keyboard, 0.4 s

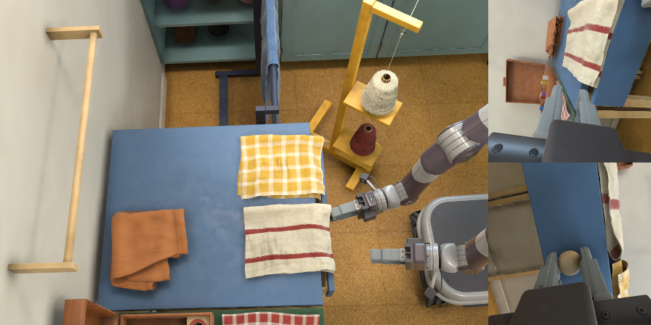R 193 1524 498, -96 2 -28, -2 -100 0, 30. L 273 1375 335, -97 23 9, 23 97 1, 22. Base. Camera 2246, -4 91 40, 100 5 0

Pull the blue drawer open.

R> d67 w3 x6
